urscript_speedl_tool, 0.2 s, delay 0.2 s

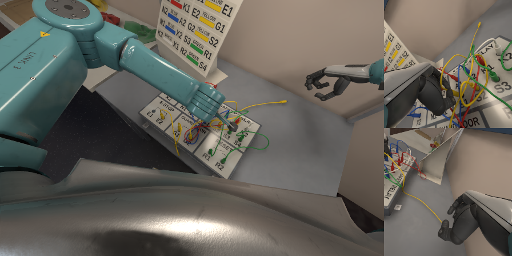R 436 365 319, -16 98 -7, -37 0 93, 9, tips 18 30 106, 18 65 108, 6 43 74. L 72 425 274, -6 100 4, -40 1 -92, 0, tips 18 -36 107, 19 -54 109, 7 -45 63. Base. Camera 1353, 0 90 44, 100 0 0

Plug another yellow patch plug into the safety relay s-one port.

speedl(in_tool([0.000, 0.000, 0.000, 0.00, 0.00, 0.00]), a=5) # right
rq_move(230) # right
set_thumb([0.000, 0.000, 0.000]) # right
set_index([0.000, 0.000, 0.000]) # right
set_middle([0.000, 0.000, 0.000]) # right
speedl(in_tool([-0.002, -0.018, 0.011, 0.14, -0.11, -0.01]), a=5) # left
rq_move(255) # left
set_thumb([0.000, 0.000, 0.000]) # left
set_index([0.000, 0.000, 0.000]) # left
set_middle([0.000, 0.000, 0.000]) # left
set_base([0.000, 0.000, 0.00])
